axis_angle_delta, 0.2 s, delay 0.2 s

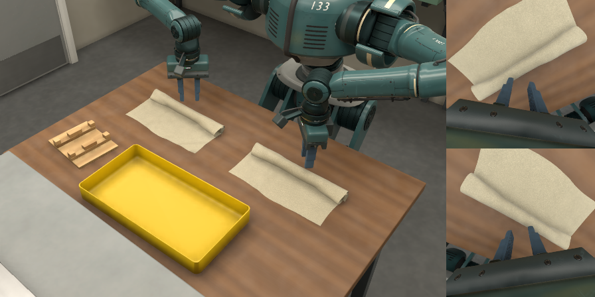R 325 -202 902, 0 0 -100, 67 -74 0, 31. L 337 195 902, 0 0 -100, -73 -68 0, 31. Base. Camera 1154 595 1697, -59 -48 -65, -63 77 0

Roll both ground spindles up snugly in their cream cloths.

right position: 2.1 -0.1 -1.8; rotation: -0.26 0.96 0.12 0.1
left position: 2.1 -0.1 -1.8; rotation: 0.07 0.19 -0.98 0.5
base: 0.0 0.0 0.0
